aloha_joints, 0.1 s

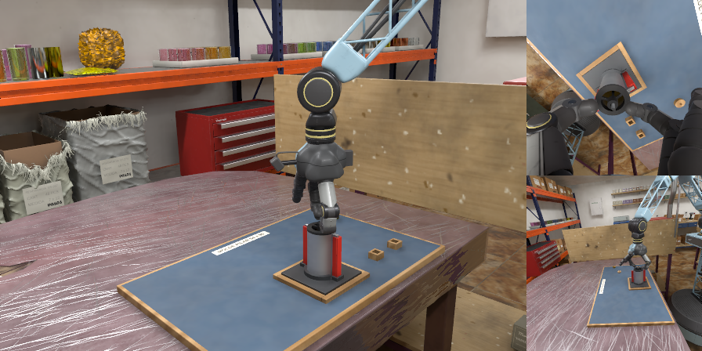R joints -9 38 13 101 -14 43 72, 702 203 148, 0 -3 -100, 73 -69 2, 41, tips 0 -37 158, 30 124 158, 0 27 160, -30 123 159. Torso joints 509. Base. Camera 200 962 523, 63 -72 -29, -76 -65 -3
[-0.150, 0.660, 0.224, 1.766, -0.243, 0.749, 1.265, 0.27, 0.000, -0.037, 0.158, 0.030, 0.124, 0.158, 0.000, 0.027, 0.160, -0.030, 0.123, 0.159, 0.509, 0.000, 0.000, 0.000]

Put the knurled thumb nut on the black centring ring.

[-0.124, 0.640, 0.243, 1.749, -0.243, 0.796, 1.198, 0.19, 0.000, -0.030, 0.156, 0.030, 0.118, 0.163, 0.000, 0.019, 0.157, -0.030, 0.120, 0.161, 0.509, 0.000, 0.000, 0.000]
